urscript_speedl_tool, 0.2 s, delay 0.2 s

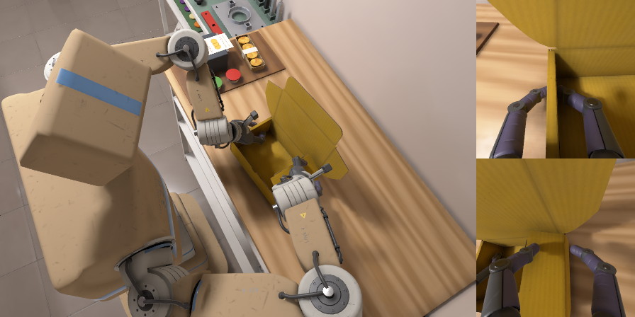R 258 821 361, 44 72 54, 54 27 -80, 50, tips 0 -35 146, 0 32 147. L 131 911 554, 63 65 43, 56 -1 -83, 4, tips 0 8 146, 0 -13 146. Base. Camera 936, 5 90 44, 100 -6 0

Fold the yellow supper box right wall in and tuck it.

speedl(in_tool([-0.009, 0.004, 0.025, 0.02, 0.02, 0.04]), a=5) # right
rq_move(155) # right
set_thumb([0.000, 0.005, -0.001]) # right
set_index([0.000, 0.000, 0.000]) # right
speedl(in_tool([0.000, 0.000, 0.000, 0.00, 0.00, 0.00]), a=5) # left
rq_move(255) # left
set_thumb([0.000, 0.000, 0.000]) # left
set_index([0.000, 0.000, 0.000]) # left
set_base([0.000, 0.000, 0.00])
